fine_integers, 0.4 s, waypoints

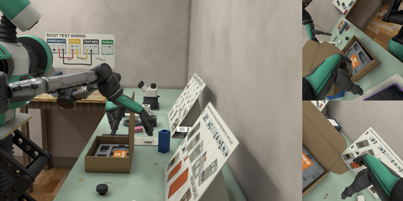R 516 -180 957, -1 1 -100, 97 26 -1, 96, tips 15 -12 123, 21 106 124, 4 106 125, -13 107 122, -28 104 102. L 429 116 884, 22 1 -98, 2 100 1, 62, tips 15 6 125, 15 -100 125, 6 -43 74, -10 -40 66, -21 -39 59. Base. Camera 578 -1172 1285, 0 98 -22, 100 0 2
51554,-18029,95741,-19085,-24813,-1,9600,1497,-1205,12306,2110,10566,12424,396,10633,12532,-1253,10670,12162,-2814,10437,10222,42930,11582,88443,235,29223,109,6217,1529,560,12483,1539,-9968,12547,618,-4347,7380,-997,-3995,6559,-2103,-3901,5933,0,0,0

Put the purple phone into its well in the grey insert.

51550,-18036,95720,-19090,-24814,12,9600,1492,-1200,12307,2112,10562,12425,393,10631,12533,-1256,10666,12164,-2816,10434,10224,42929,22433,86796,275,31425,1,6219,1529,577,12478,1543,-9963,12550,619,-4309,7362,-1002,-4001,6488,-2145,-3904,5848,0,-4,2
